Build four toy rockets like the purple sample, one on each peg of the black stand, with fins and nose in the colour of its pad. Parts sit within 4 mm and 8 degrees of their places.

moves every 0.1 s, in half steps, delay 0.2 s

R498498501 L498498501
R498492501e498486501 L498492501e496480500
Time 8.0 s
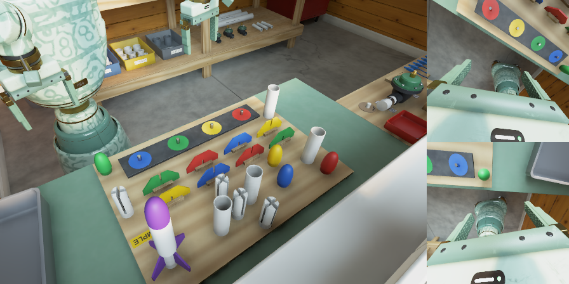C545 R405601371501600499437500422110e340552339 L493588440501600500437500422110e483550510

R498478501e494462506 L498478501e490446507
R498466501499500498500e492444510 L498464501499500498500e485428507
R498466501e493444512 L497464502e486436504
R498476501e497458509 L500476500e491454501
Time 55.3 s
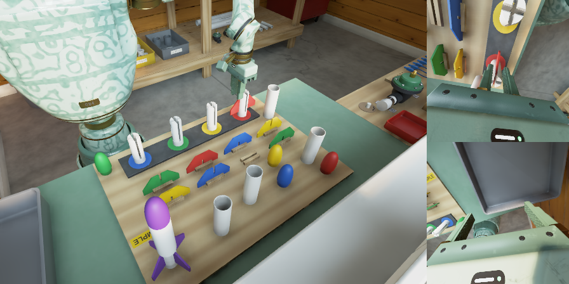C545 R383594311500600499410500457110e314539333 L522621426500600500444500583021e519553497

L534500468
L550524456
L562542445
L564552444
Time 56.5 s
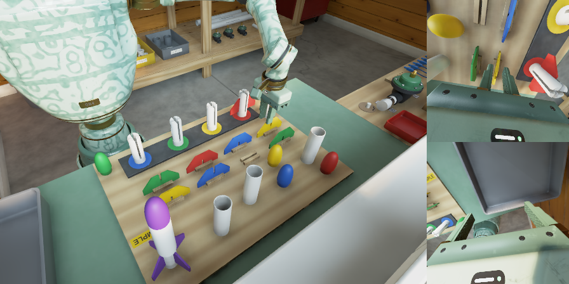C545 R383594311500600499410500457110e314539333 L544633406500600500444499583021e528557473

L499550503
L499554503
L499544503
L498524501
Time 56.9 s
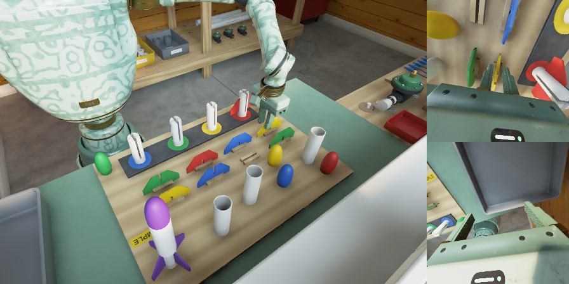C545 R383594311500600499410500457110e314539333 L544642406500600501444499583021e528560471

hold
hold
L500498500499500498479
hold
hold
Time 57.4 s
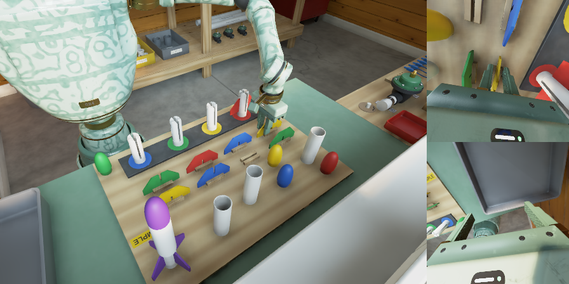C545 R383594311500600499410500457110e314539333 L544645406500600500444500583021e528560470

hold
L498498501
L498488501
L500478500
L500470500
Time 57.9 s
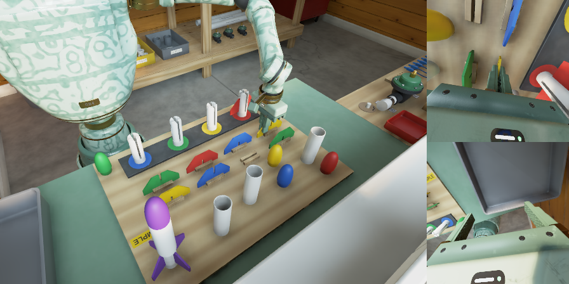C545 R383594311500600499410500457110e314539333 L544644406501600500444500583003e528560471

L500470500
L501482502
hold
hold
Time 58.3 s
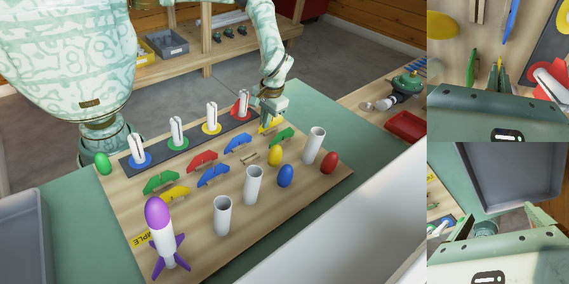C545 R383594311500600499410500457110e314539333 L544639406501600500444500583003e528559472

hold
L497478499
L497458499
L494442502
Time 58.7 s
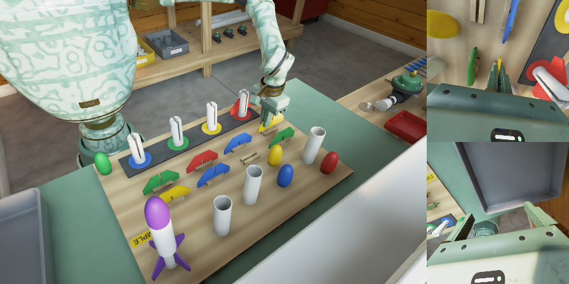C545 R383594311500600499410500457110e314539333 L544637406501600500444500583003e528558473

L487436501499500503500
L465444501
L441454500
L416456499
